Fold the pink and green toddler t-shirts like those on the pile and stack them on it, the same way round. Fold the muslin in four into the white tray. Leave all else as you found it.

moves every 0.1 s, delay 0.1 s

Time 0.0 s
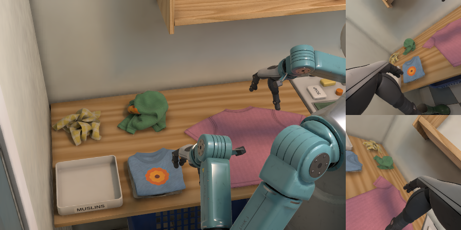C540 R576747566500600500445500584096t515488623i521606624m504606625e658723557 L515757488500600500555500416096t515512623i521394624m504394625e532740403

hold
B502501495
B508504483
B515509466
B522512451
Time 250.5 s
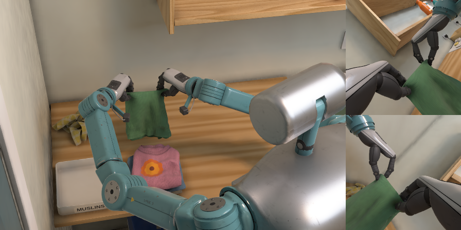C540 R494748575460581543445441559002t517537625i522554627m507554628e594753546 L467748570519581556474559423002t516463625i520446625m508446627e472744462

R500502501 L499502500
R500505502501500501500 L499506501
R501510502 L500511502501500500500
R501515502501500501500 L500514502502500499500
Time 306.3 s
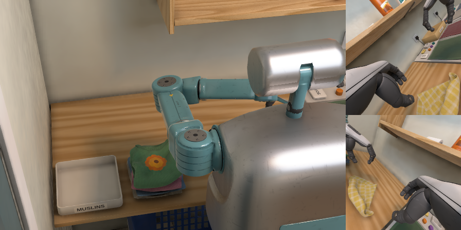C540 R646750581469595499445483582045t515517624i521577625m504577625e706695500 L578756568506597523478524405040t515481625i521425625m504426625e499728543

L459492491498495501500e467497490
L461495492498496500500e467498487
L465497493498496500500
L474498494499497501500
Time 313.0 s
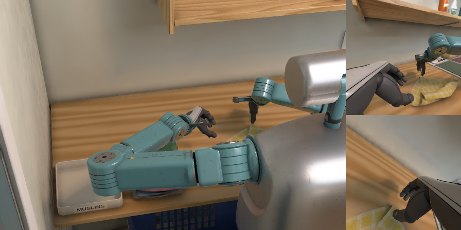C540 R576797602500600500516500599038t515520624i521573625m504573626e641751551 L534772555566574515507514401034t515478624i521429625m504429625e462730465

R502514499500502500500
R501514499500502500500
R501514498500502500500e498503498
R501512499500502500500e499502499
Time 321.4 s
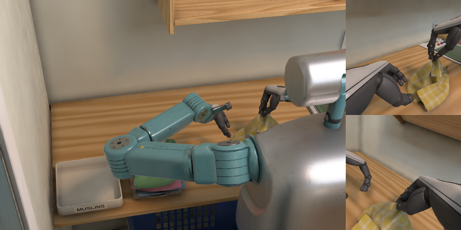C540 R578770576465594498471491595000t514538625i521547625m505548625e672752549 L548779562553584491505487401034t515478624i521429625m504429625e470739489

L518517508491502506500e518504530
L517519508492502506500
L516519508492502506500
L513516505494502505500
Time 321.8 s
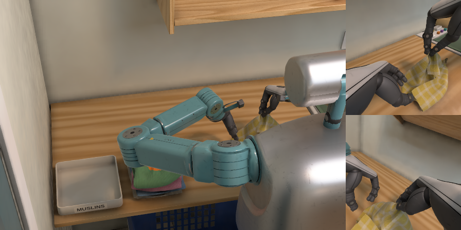C540 R578770576465594498471491595000t514538625i521547625m505548625e672752550 L555787565546586478503474403034t515478624i521429625m504429625e477741501

L509511503496501503500
L504506502
hold
hold
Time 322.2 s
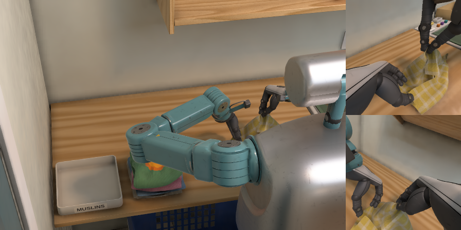C540 R578770576465594498471491595000t514538625i521547625m505548625e672752550 L558791566542587473503469405034t515478624i521429625m504429625e483743507

hold
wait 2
L501503499
L502507498
L503510498
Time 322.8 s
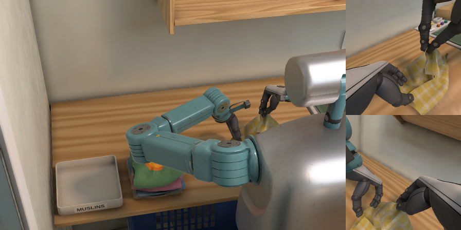C540 R578770576465594498471491595000t514538625i521547625m505548625e672752550 L558791566542587473503469405034t515478624i521429625m504429625e483743507

L503512498
L504512497
L504512496
L505512496
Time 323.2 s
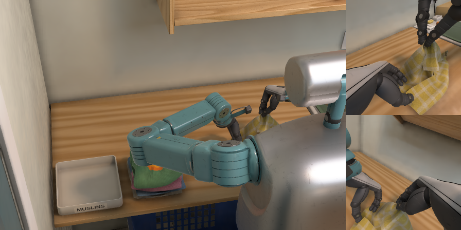C540 R578770576465594498471491595000t514538625i521547625m505548625e672752550 L560796565542587473503469405034t515478624i521429625m504429625e484746507

L505511496
L505510497
L504508497
hold
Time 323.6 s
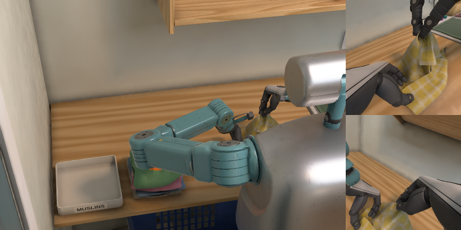C540 R578770576465594498471491595000t514538625i521547625m505548625e672752550 L562801563542587473503469405034t515478624i521429625m504429625e485749506

hold
L500500500
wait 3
Lt500495500i500505500m500505500
hold
Lt500495500i500505500m500505500
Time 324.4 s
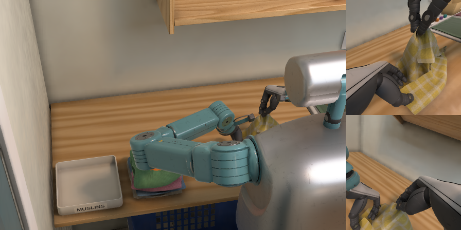C540 R578770576465594498471491595000t514538625i521547625m505548625e672752550 L562802563542587473503469405032t515477624i521430625m504430625e485749506

Lt500495500i500505500m500505500
Li500505500m500505500
Lt499496500i500505500m500505500
Lt499496500i500505500m500505500
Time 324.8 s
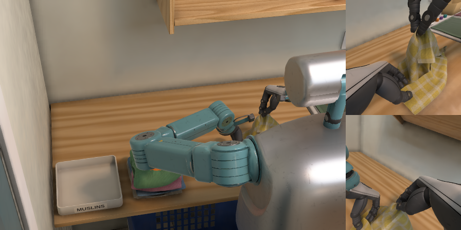C540 R578770576465594498471491595000t514538625i521547625m505548625e672752550 L562802563542587473503469405018t516470624i521437625m504437625e485749506

Lt500495500i500505500m500505500
Lt500495500i500505500m500505500
Lt500495500i500505500m500505500
Lt500495500i500505500m500505500
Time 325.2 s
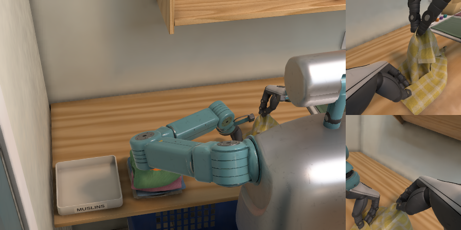C540 R578770576465594498471491595000t514538625i521547625m505548625e672752550 L562802563542587473503469405007t515465625i521443626m504443625e485749506

Lt500495500i500506500m500505500
L500500499t500495500i500506500m500506500
Lt500494500i500506499m500506500
Lt500494499
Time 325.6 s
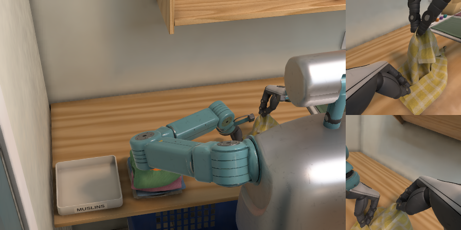C540 R578770576465594498471491595000t514538625i521547625m505548625e672752550 L562802563542587473503469405000t515460625i521448626m504449626e485749506

Lt500493499i500503499m500503499
L500500499t501484494i499510496m501507496
Lt503472487i498517492m501511493
Lt504462481i496523488m501514491
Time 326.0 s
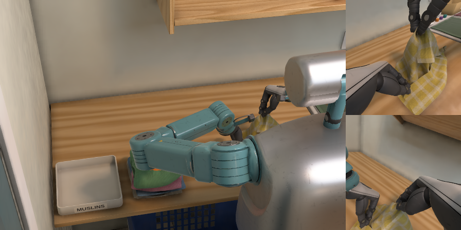C540 R578770576465594498471491595000t514538625i521547625m505548625e672752550 L562802562542587473503469405000t515460626i522451625m504451627e485749506

Lt505463481
L500500499
hold
Lt505468483i496522488
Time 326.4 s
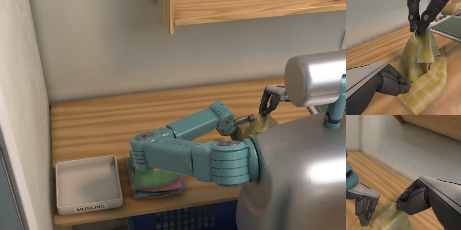C540 R578770576465594498471491595000t514538625i521547625m505548625e672752550 L562802562542587473503469405000t514455624i522452625m505453625e485749506

hold
Lt501502500i499498500m499496500
hold
Lt501500500i499500500m500498500
Lt503479491i498515494m501506497
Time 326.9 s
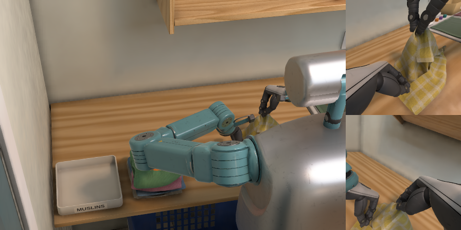C540 R578770576465594498471491595000t514538625i521547625m505548625e672752550 L562802562542587473503469405000t514457624i522448626m504451625e485749506

L500499499501500501500t503482493i499513495m501505497
L498495498502501501500t502493497i500506497m500502499
L496491496504501501500t501499499i500502499m499500500
L495488494506501502500t500500499i499501499m499499500
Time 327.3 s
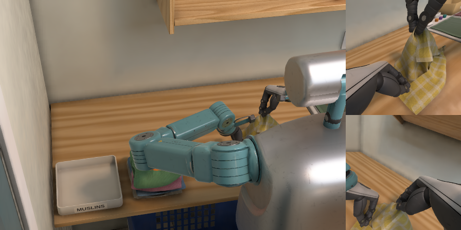C540 R578770576465594498471491595000t514538625i521547625m505548625e672752550 L562801561541588474503471404000t514455624i522449626m505451625e484749505

L495487492508502502500t500498499i499502499
L494486492508502502500m500501500
L494486492507502502500m500501500
L494486493507501503500e490491493
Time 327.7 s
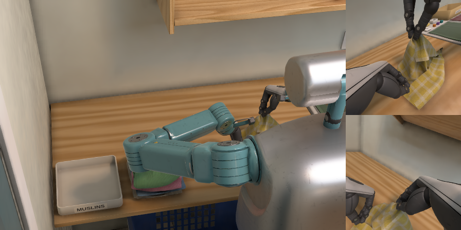C540 R578770576465594498471491595000t514538625i521547625m505548625e672752550 L560795559538591483502481402000t514457624i522448625m504450625e480747501

L494486493507501502500
L495489494506501502500
L497492496504501501500
hold
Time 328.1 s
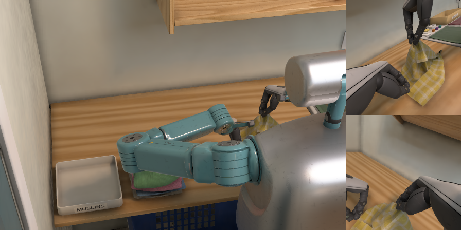C540 R578770576465594498471491595000t514538625i521547625m505548625e672752550 L557790556535593492501491400000t514457624i522448625m504450625e477744498

L499499500501500500500
hold
hold
R500500499499499500500 L500500499500500498500t500499499i500501500m501500500
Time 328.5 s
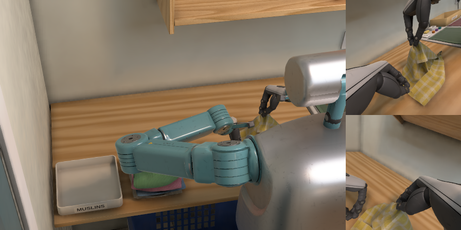C540 R578770576465594498471491595000t514538625i521547625m505548625e672752550 L557789556534594494500493400000t514457624i522448625m504450625e476744497

R501499497499497500500 L500499499500499496500t500507500i501494501m500493500
R502497495498495500500 L500496498501498492500t500517500i501481502m499481502
R503496493497494500500 L500495497502498489500t500521500i500482500m500480500
R503497492497493499500 L499495497502497487500t500515500i499486499
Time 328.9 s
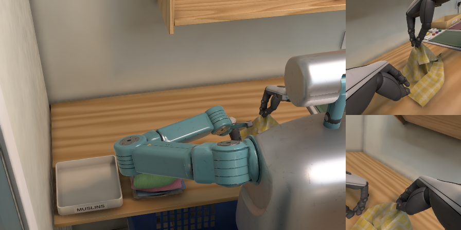C540 R579770574465594495467493594000t514538625i521547625m505548625e673752550 L557788556540591495501494400007t514464624i522441627m504442626e475744495

R503497492497493499500 L499495497502497486500i499495498
R503496492497493499500e506493502 L499495497502497486500
R503496492497493499500e506492502 L499496497503497487500
R503497492497493499500 L499496497503496487500
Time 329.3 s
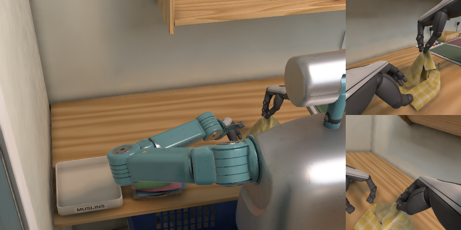C540 R580768571467594488458497591000t514538625i521547625m505548626e675750550 L557786554557582500504496400035t514478624i521428625m504429625e471745487

R503497492496493500500 L499495497502497487500t501499501
R503497491496493499500 L500495497502497487500
R503496492497493499500 L500496497502497487500
R503496492497493499500 L500496497502497487500
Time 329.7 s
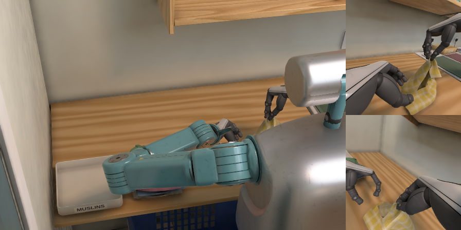C540 R581767567470593480449502586000t514539625i521547625m505548626e677748550 L557783553572569506509499400035t515478624i521428625m504429625e469746479

R503497492497493499500 L499496497502497487500
R502498494497495499500 L500497498502497490500
R501499497498497500500 L500499498501498494500
R500499499 L500499499500499497500
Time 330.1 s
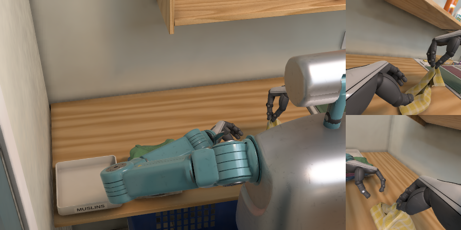C540 R583766563474593473441507581000t514539624i521547625m505548626e678746550 L558781552582555511513500401034t515478625i521428625m504429625e469748473

hold
hold
hold
hold
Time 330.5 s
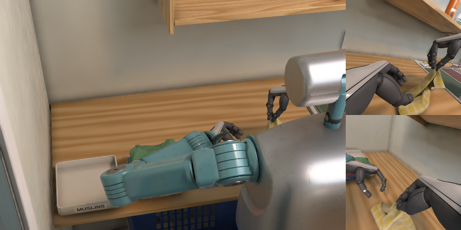C540 R583765563474592472440507580000t514539624i521547625m505548626e678746550 L558780552584553512514500401034t515478625i521428625m504429625e469748472

hold
hold
hold
hold
L501500499499500499500
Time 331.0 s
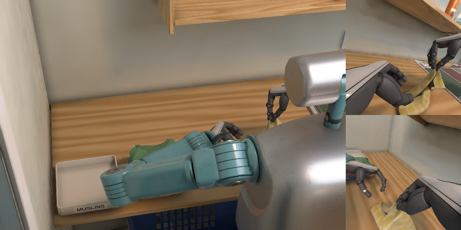C540 R583765563474592472440507580000t514539624i521547625m505548626e678746550 L558780552584553512514500401034t515478625i521428625m504429625e469748472

L502501497498500498500
L503501494496500497500
L505500492494500496500
L508500492493500495500
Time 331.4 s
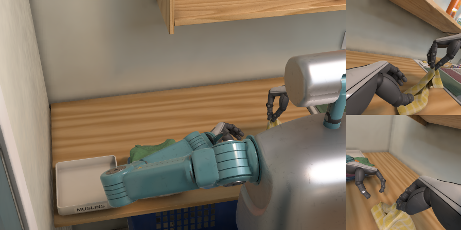C540 R583765563474592472440507580000t514539624i521547625m505548626e678746550 L559781551585551510514496401034t515478625i521428625m504429625e469748472

L510501493492500495500
L512501494491500495500
L513501495492500495500
L514501496492500495500
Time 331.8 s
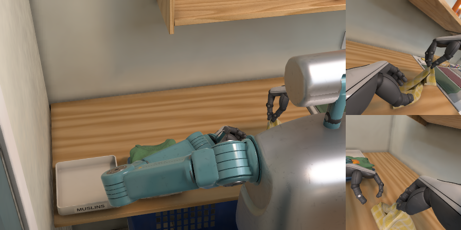C540 R583765563474592472440507580000t514539624i521547625m505548626e678746550 L563781548589546505514484402034t515478625i521428625m504429625e469749473

L515501497492499495500e505505510
L516500499492499495500e506506511
L516500501492500495500
L519501502493500495500
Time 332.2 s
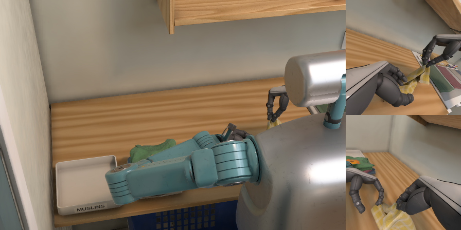C540 R583765563474592472440507580000t514539624i521547625m505548626e678746550 L569781546592539501513472405034t515478625i521428625m504429625e472752477

L521501504494499496500
L524499505494499497500
L525498505495499497500
L520494507496499498500
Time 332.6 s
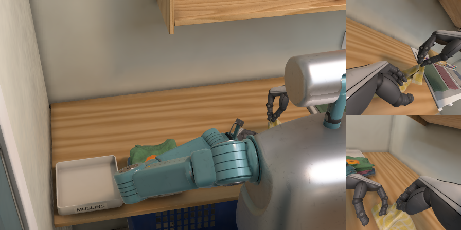C540 R583765563474592472440507580000t514539624i521547625m505548626e678746550 L578780548594533498511461408034t515478625i521428625m504429625e477758483

L512491508
L505491508
L502492507500500500500
L500495504
